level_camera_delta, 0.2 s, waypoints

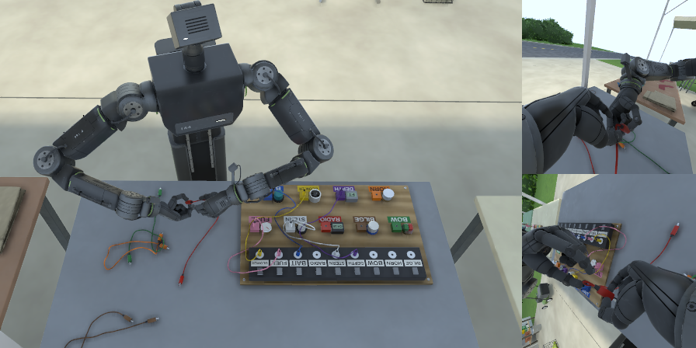R -198 1222 817, 67 12 74, 39 78 -49, 3, tips 14 27 90, 16 48 91, 6 38 53, -9 36 47, -18 35 43. L -167 1187 790, -69 59 41, 56 9 83, 15, tips 13 -20 104, 13 -58 105, 5 -37 63, -9 -34 55, -18 -33 50. Base. Camera 1436, 2 79 61, 100 -3 0

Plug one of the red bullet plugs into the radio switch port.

R500500500500500500497t500507497i501494497m500500500r500500500l500500500 L500500500500500500499t500501500i500499499m500500500r500500499l500500499 B500500500
